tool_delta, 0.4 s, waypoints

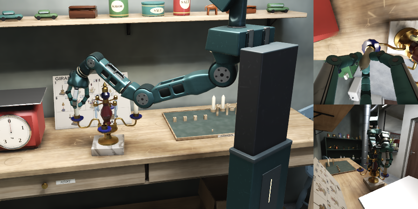R -378 528 1482, -22 98 3, 86 21 -47, 16, tips 0 -17 152, 15 8 152, -13 8 152. Base. Camera 761, 0 34 94, 100 1 0

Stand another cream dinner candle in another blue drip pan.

R500500501500500500507t500496501i503502500m497502500 B500500500
